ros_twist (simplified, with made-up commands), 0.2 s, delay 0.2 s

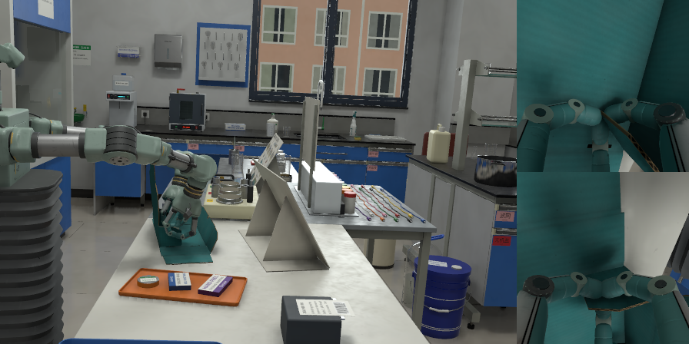R 570 -88 891, -32 12 -94, -78 53 34, 0, tips 0 -7 131, 5 2 131, -9 6 133. L 557 105 865, -26 -33 -91, -55 -72 42, 3, tips 0 10 133, 8 -6 132, -5 -6 133. Base. Camera 478 -1685 1389, 21 96 -17, 98 -21 5

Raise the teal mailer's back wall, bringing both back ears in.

right_twist: {linear: {x: 0.000, y: 0.000, z: 0.000}, angular: {x: 0.00, y: 0.00, z: 0.00}}
right_gripper: {position: 0.007}
right_thumb: {thumb_x: 0.000, thumb_y: 0.000, thumb_z: 0.000}
right_index: {index_x: 0.000, index_y: 0.000, index_z: 0.000}
right_middle: {middle_x: 0.000, middle_y: 0.000, middle_z: 0.000}
left_twist: {linear: {x: -0.010, y: 0.005, z: 0.010}, angular: {x: 0.00, y: 0.00, z: 0.00}}
left_gripper: {position: 0.000}
left_thumb: {thumb_x: 0.000, thumb_y: 0.000, thumb_z: 0.000}
left_index: {index_x: 0.000, index_y: 0.000, index_z: 0.000}
left_middle: {middle_x: 0.000, middle_y: 0.000, middle_z: 0.000}
cmd_vel: {linear: {x: 0.000, y: 0.000}, angular: {z: 0.00}}
